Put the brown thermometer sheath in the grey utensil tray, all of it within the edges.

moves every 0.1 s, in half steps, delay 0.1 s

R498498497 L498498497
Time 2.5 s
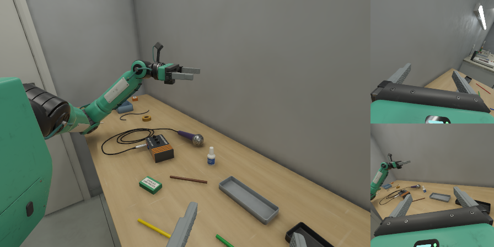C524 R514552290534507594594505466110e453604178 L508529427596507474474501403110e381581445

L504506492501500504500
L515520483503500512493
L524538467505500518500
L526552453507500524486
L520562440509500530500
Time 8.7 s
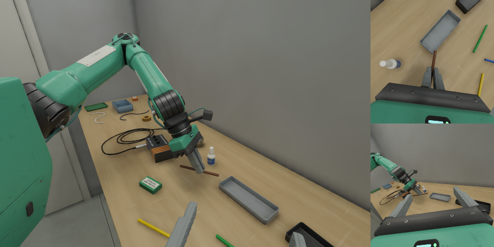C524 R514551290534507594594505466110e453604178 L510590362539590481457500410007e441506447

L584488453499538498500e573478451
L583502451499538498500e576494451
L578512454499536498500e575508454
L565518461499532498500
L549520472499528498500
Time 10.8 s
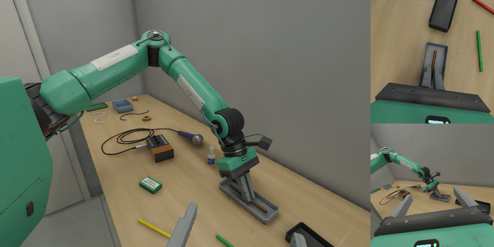C524 R514551290534507594594505466110e453604178 L539602345526590464419499441007e472506427

hold
L497498499502500499511
hold
hold
L499498498
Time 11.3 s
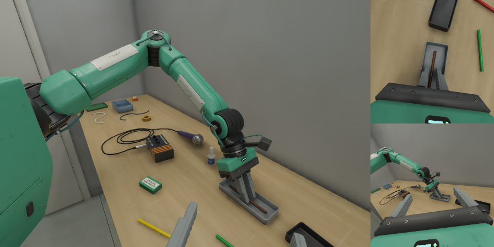C524 R514551290534507594594505466110e453604178 L539602345526590464419500441018e472506427

L496490501
L492474506
L489450512
L483428518
L481416522498500501508e456464518
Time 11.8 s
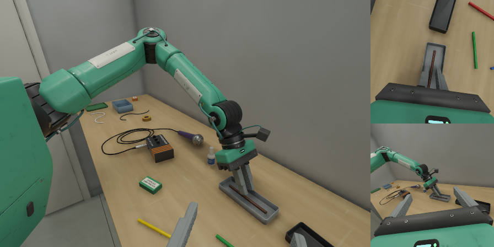C524 R514551290534507594594505466110e453604178 L538595347526590464419500441018e468504429

L481412522e454464517
L483420518501500502540e460480520
L486440515501500502540
L491464508500500500540
L495484503500500500540
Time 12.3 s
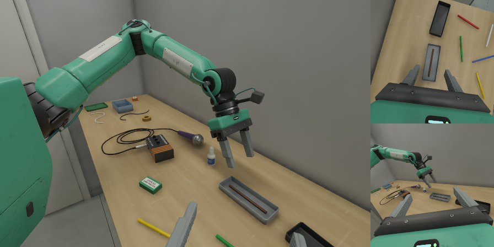C524 R514551290534507594594505466110e453604178 L533575353526590464419500441076e456497435

L497496499500500500524
L499498498
hold
hold
hold
